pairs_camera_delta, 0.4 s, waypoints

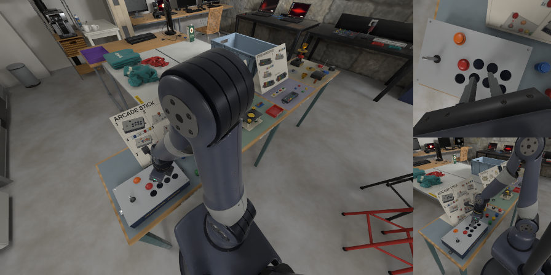R -204 172 654, -29 56 78, 27 -73 63, 28. Camera 711, 0 -64 -77

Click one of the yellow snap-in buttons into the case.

position x=+141 y=-54 z=+46 rotation rx=+0.2 ry=+18.2 rz=+20.8
